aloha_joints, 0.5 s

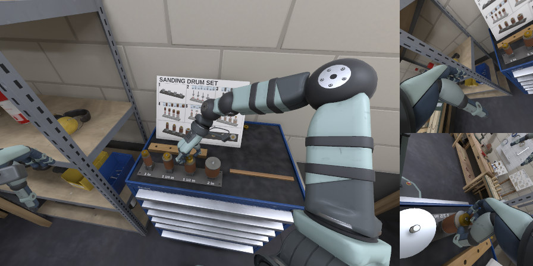R joints 141 29 24 103 0 -48 -95, 455 -132 99, 0 0 -100, -15 99 0, 21, tips 13 16 90, 14 62 92, 6 37 62, -8 34 55. L joints 168 45 60 126 73 -23 -12, 399 198 272, 1 -1 -100, -100 0 -1, 81, tips 13 10 103, 18 -89 104, 3 -89 105, -11 -90 102. Torso joints 770. Base. Camera 130 -33 549, 67 -29 -68, -39 -92 0
[2.941, 0.780, 1.046, 2.204, 1.277, -0.396, -0.217, 1.00, 0.013, 0.010, 0.103, 0.018, -0.089, 0.104, 0.003, -0.089, 0.105, -0.011, -0.090, 0.102, 2.453, 0.511, 0.414, 1.801, 0.005, -0.843, -1.666, 0.26, 0.013, 0.016, 0.090, 0.014, 0.062, 0.092, 0.006, 0.037, 0.062, -0.008, 0.034, 0.055, 0.770, 0.000, 0.000, 0.000]

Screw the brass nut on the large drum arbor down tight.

[2.943, 0.781, 1.047, 2.206, 1.278, -0.399, -0.215, 1.00, 0.013, 0.010, 0.103, 0.018, -0.089, 0.104, 0.003, -0.089, 0.105, -0.011, -0.090, 0.102, 2.366, 0.362, 0.386, 1.607, -0.111, -1.178, -1.959, 0.26, 0.013, 0.016, 0.090, 0.014, 0.062, 0.092, 0.006, 0.037, 0.062, -0.008, 0.034, 0.055, 0.770, 0.000, 0.000, 0.000]
